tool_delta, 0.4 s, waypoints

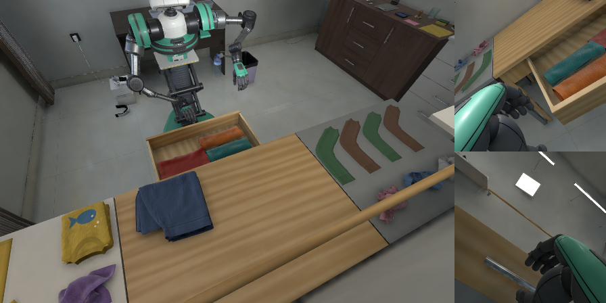R -211 1008 1024, 39 43 -82, 17 -90 -39, 38, tips 15 21 124, 21 73 125, 4 73 125, -13 74 122, -28 76 109. L 71 832 1158, -6 99 -10, -41 7 91, 56, tips 15 -11 124, 21 -82 126, 4 -82 125, -12 -82 122, -28 -85 109. Base. Camera 1738, 1 80 61, 100 -1 0

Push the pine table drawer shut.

R500499532500500500499t500499500i500501499m500499500r500500500l500500500 L500500500500500500501t500501500i500500500m500499501r500499501l500500500 B500500500
